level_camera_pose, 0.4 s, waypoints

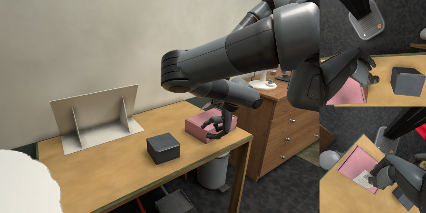R 264 400 934, -40 72 57, 42 70 -58, 0, tips 17 40 123, 24 51 125, 6 53 123, -14 43 56. L 187 450 728, -76 55 34, -51 -83 22, 28, tips 17 -24 124, 26 -69 125, 6 -69 124, -13 -40 67. Base. Camera 592, -1 41 91, 100 3 0
R566600484460572557542570442000t500500500i500500500m500500500r500500500 L547613432424555534449417522028t500500500i500500500m500500500r500500500 B500500500

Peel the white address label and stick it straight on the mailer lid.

Rt502516494i499489495m500494497 L547612432423555534450416522028m500501500r500501500
